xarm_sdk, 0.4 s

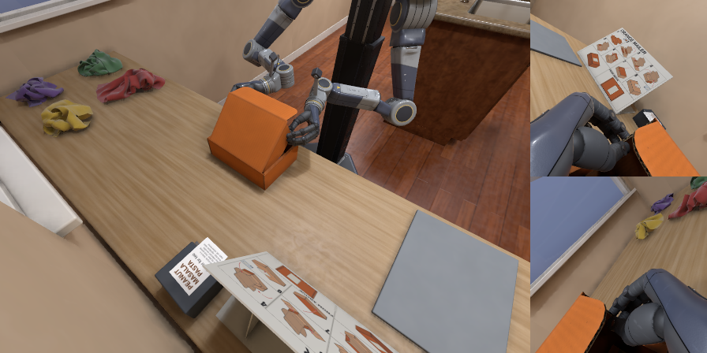R 566 -116 143, 93 32 -17, 33 -94 1, 0, tips 16 41 124, 21 54 125, 3 53 125, -12 51 121, -27 51 110. L 563 120 144, 94 -31 -17, -32 -95 -1, 0, tips 15 -40 124, 22 -52 125, 5 -53 125, -13 -50 122, -27 -49 109. Base. Camera 1012 433 638, -45 -42 -79, -66 75 -2
right.set_servo_cartesian([565.9, -115.8, 142.8, 176.9, -80.1, 22.3])
right.set_gripper_position(0)
right.move_thumb(15.6, 41.2, 124.1)
right.move_index(20.7, 54.0, 125.0)
right.move_middle(2.8, 53.5, 125.2)
right.move_ring(-11.7, 50.9, 121.0)
right.move_little(-27.4, 51.2, 109.6)
left.set_servo_cartesian([563.0, 120.4, 143.6, -178.1, -80.3, -20.2])
left.set_gripper_position(0)
left.move_thumb(15.0, -39.8, 123.9)
left.move_index(22.0, -52.5, 125.0)
left.move_middle(4.9, -52.9, 125.0)
left.move_ring(-12.8, -50.5, 121.9)
left.move_little(-27.4, -48.9, 109.4)
base.move(0.0, 0.0, 0.0)

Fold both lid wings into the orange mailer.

right.set_servo_cartesian([566.9, -112.2, 138.7, 179.9, -79.0, 20.5])
right.move_thumb(18.7, 79.2, 102.2)
right.move_index(19.4, 32.6, 114.1)
right.move_middle(4.8, 40.5, 118.2)
right.move_ring(-11.5, 45.9, 118.2)
right.move_little(-27.5, 51.9, 109.6)
left.set_servo_cartesian([557.1, 122.1, 141.1, -180.4, -78.5, -21.1])
left.move_thumb(15.8, -37.7, 124.2)
left.move_index(22.2, -53.5, 125.3)
left.move_middle(9.0, -54.7, 125.6)
left.move_ring(-12.7, -52.1, 121.8)
left.move_little(-27.4, -50.9, 109.4)
base.move(-0.1, 0.0, 0.0)
